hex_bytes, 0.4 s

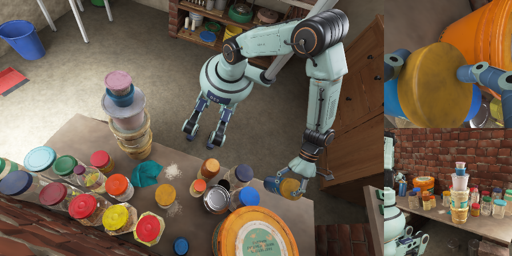R 506 696 141, -13 75 -65, -93 -33 -19, 62, tips 0 -51 146, 15 11 143, -40 25 146. Base. Camera 977, 11 86 50, 99 -13 0

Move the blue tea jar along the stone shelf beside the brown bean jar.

6BB6E3B4B89D846748AC2800800800800800800800800800800800800
